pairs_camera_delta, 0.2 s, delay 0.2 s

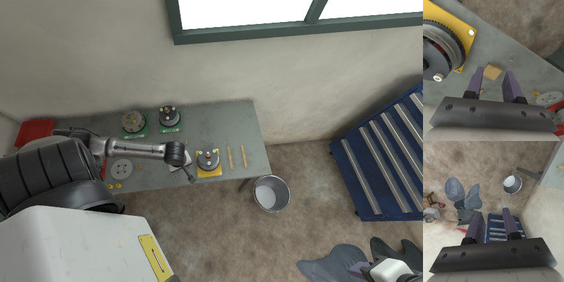R 329 296 381, 0 41 91, -44 -82 37, 35. L -136 118 826, 0 42 91, -90 40 -18, 39. Base. Head 54 65. Camera 899, 0 -42 -91

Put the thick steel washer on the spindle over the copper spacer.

R: position x=+0 y=+0 z=+0 | L: position x=-44 y=+43 z=+38 rotation rx=+0.0 ry=+1.6 rz=+3.5 | base forward=+0 left=+0 turn_left=+0.0
